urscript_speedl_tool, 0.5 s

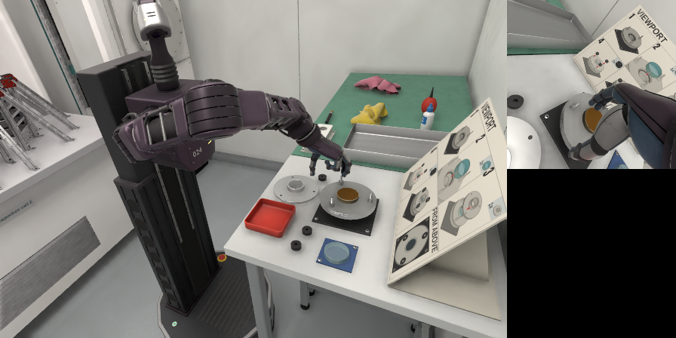R 154 465 672, -1 100 -1, 99 1 -10, 68, tips 12 -1 104, 20 80 106, 6 80 105, -8 34 55, -18 33 50. Base. Camera 1432, -6 54 84, 99 10 0

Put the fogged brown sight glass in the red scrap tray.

speedl(in_tool([-0.059, 0.076, -0.001, 0.00, 0.00, -0.02]), a=5)
rq_move(38)
set_thumb([0.000, 0.000, 0.000])
set_index([0.000, 0.000, 0.000])
set_middle([0.000, 0.000, 0.000])
set_ring([0.000, 0.000, 0.000])
set_little([0.000, 0.000, 0.000])
set_base([0.000, 0.000, 0.000])
